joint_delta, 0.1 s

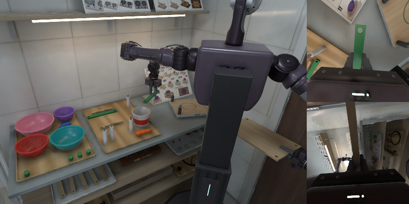R joints -51 47 -13 66 16 86 -56, 151 -384 49, 71 71 -3, -3 0 -100, 12. L joints 86 80 -105 99 -72 -3 -83, 401 443 156, 0 0 -100, -20 -98 0, 25. Torso joints 857. Base. Camera -909 110 823, 85 21 -48, 26 -97 2

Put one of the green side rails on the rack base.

R508492501490498517501488 L518432482499502501661475 B500500500
